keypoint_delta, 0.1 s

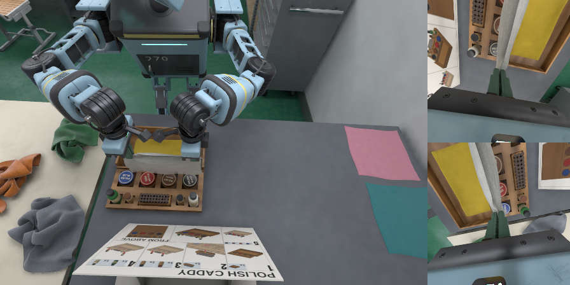R -234 580 328, -1 100 -1, -4 -1 -100, 2. L -37 581 324, 0 100 0, 3 0 100, 2. Base. Camera 770, 4 84 54, 100 -4 0

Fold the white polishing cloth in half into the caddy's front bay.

R501500500499500495499500504 L501500499499501496499501505 B497485500
